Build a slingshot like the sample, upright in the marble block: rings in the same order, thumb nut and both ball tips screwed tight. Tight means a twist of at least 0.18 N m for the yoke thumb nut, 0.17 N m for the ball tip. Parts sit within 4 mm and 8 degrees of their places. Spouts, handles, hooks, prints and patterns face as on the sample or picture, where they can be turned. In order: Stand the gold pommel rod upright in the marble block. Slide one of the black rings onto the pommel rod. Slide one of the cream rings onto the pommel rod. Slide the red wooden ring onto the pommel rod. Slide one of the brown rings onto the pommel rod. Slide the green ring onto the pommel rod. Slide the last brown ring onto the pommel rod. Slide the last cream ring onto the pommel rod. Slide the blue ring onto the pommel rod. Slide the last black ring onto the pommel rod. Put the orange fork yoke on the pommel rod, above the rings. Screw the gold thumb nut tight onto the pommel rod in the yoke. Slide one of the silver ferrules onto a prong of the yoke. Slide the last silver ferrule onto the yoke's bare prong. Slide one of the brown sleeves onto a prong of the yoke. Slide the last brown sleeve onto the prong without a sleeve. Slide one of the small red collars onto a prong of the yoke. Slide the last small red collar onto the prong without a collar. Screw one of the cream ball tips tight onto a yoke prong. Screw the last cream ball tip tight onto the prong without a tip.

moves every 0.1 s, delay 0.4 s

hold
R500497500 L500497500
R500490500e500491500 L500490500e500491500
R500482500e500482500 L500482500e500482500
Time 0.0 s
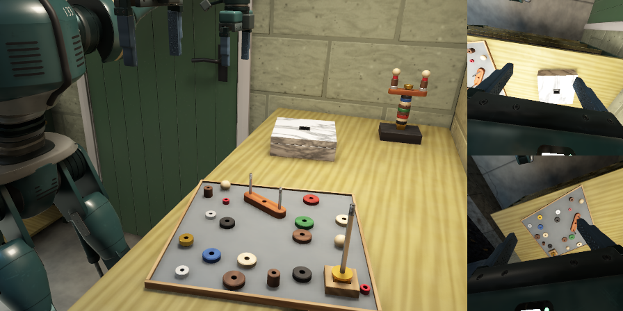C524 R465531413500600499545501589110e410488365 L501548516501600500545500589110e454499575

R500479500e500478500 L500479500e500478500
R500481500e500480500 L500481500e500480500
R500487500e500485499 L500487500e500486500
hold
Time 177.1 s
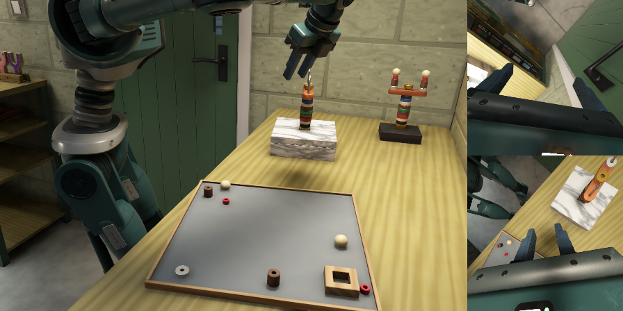C524 R532551474474587542584499555035e492501401 L485538600501600500489500599110e418488635

R475515454
R475516455
R475518456
R476519456
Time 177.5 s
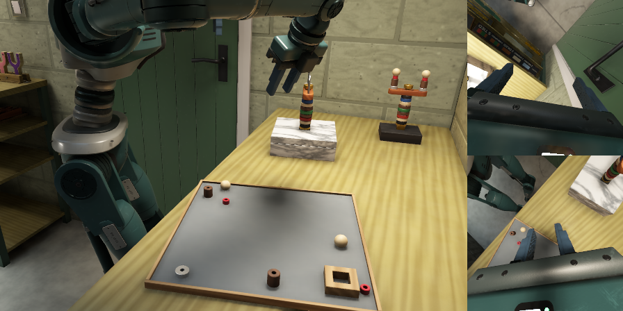C524 R521555454473587542584499555035e476506386 L485538600501600500489500599110e418488635

R476520456
R476522456
R477523457
R477524457
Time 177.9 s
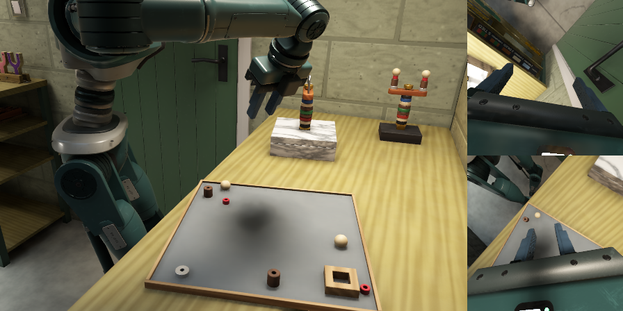C524 R509563435473587542584499555035e459513376 L485538600501600500489500599110e418488635

R477526458e470509498
R477526459e472509499
R478527459e477508500
R478528459
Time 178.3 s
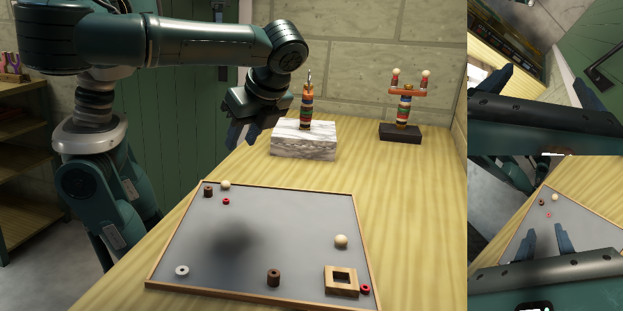C524 R499572416473587542584499555035e443517372 L485538600501600500489500599110e418488635

R478530460
R479530462
R481532465
R484532470
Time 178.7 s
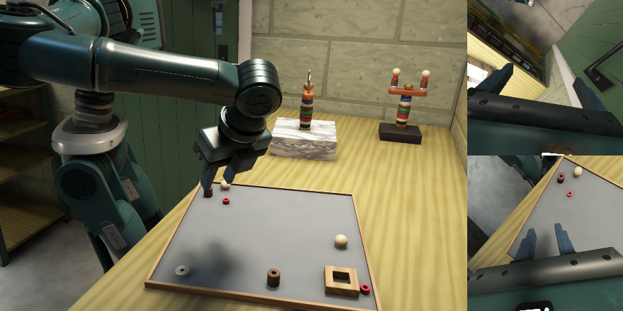C524 R489583398473587542584500555035e431521371 L485538600501600500489500599110e418488635

R490526480
R495519489499500500500
R498510496
hold
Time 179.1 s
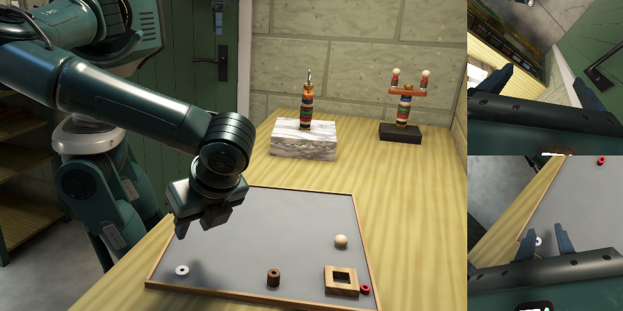C524 R479596382473586542584500555035e426521371 L485538600501600500489500599110e418488635

R500500500
hold
hold
R501504500
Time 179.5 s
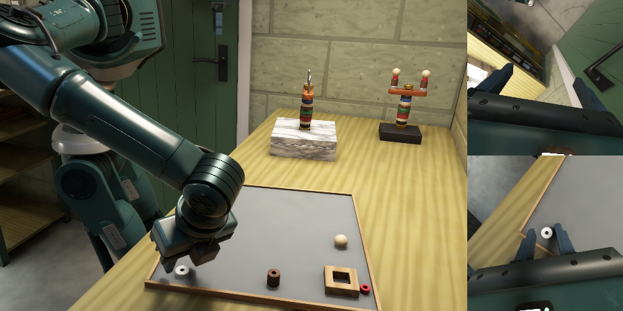C524 R476605376472586542583500555035e429520371 L486538600501600500489500599110e418488635

R501508500
R500508501
R500506501
R500503500
hold
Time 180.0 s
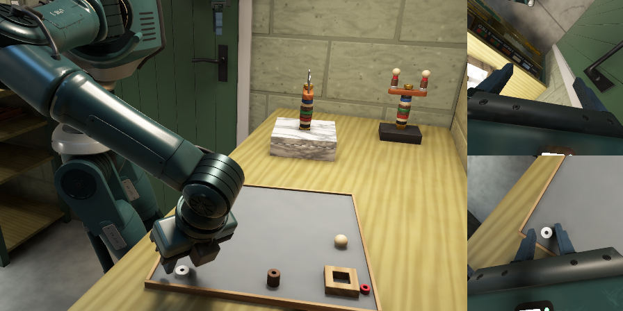C524 R476606376472587542584500555035e429520371 L485538600501600500489500599110e418488635

hold
R500500500500500500465
hold
hold
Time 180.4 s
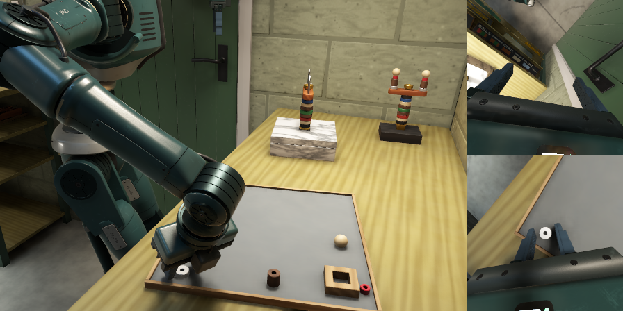C524 R476608377472587542583500555035e431520371 L485538600501600500489500599110e418488635

hold
hold
hold
R501495503
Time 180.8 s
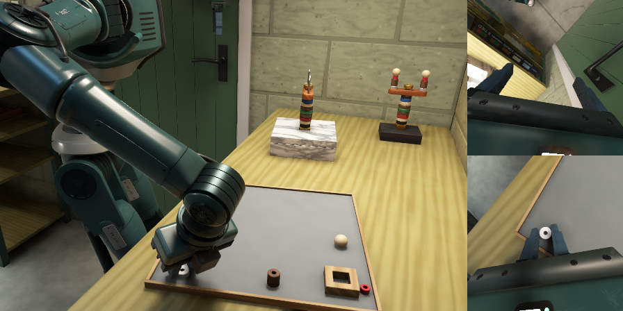C524 R476608376472587542583500555022e431520371 L485538600501600500489500599110e418488635

R504485507
R510477517
R516474529501501500500
R521474537501502500500
R524477541500502500500
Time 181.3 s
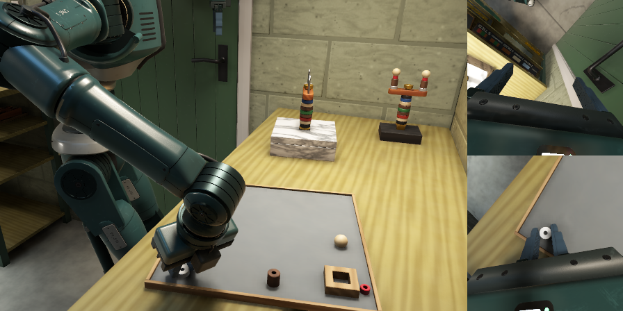C524 R476608377472587542584500555022e431520371 L486538600501600500489500599110e418488635

R525480543500502500500
R525482545
R525482545501502500500
R525482544
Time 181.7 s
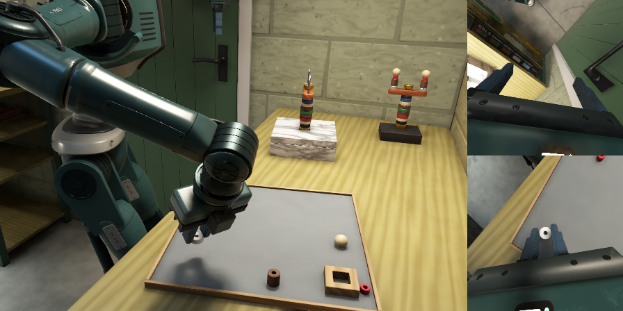C524 R483597388473587542584500554022e430520371 L485538600501600500489500599110e418488635

R526482544500502500500
R525483544500502500500
R525483544501502500500
R525482544501502500500
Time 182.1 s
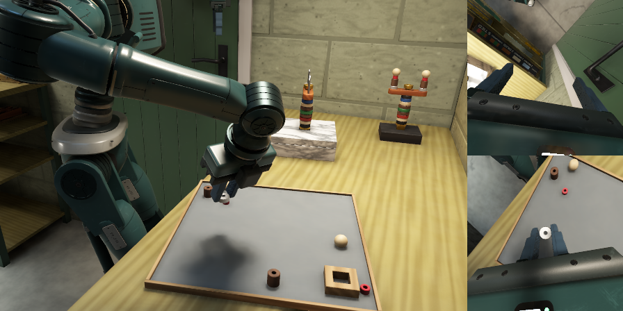C524 R494589406474587542586500552022e438519371 L485538600501600500489500599110e419488635

R525483544
R526482545500502499500e537490516
R525483544e538488519
R525483544500502500500
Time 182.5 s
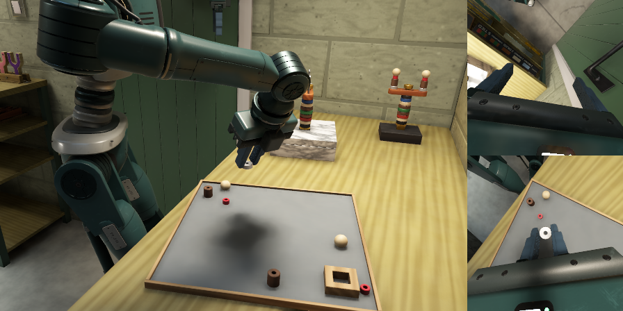C524 R505581425475587543587500549022e452517374 L485538600501600500489500599110e419488635

R525482544501502500500
R526482544501502500500
R525483543500502500500
R525483544500502499500
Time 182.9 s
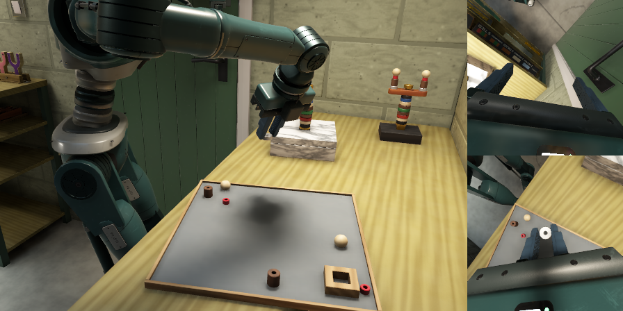C524 R516574444476587543588500547022e468513380 L486538600501600500489500599110e419487635

R525483545500502499500e530489534
R525482545e528488537
R525482544500502500500e526490539
R526482545e524492542
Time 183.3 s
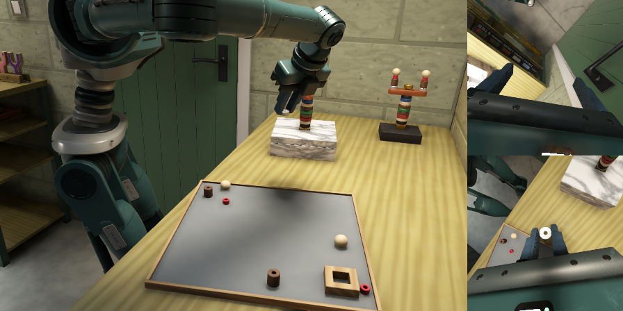C524 R528566463477587544589501545022e484509391 L485538600501600500489500599110e419488635

R524485542501502499500e520494540
R523487541501502499500
R520490534500502500500
R514495525
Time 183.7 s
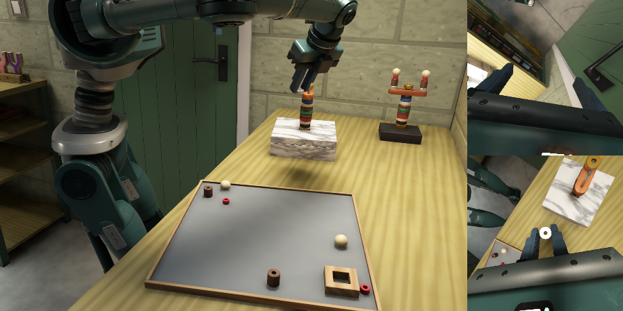C524 R539558482478587544590501543022e497504408 L485538600501600500489500599110e419488635

R508499514
hold
R501500500
hold
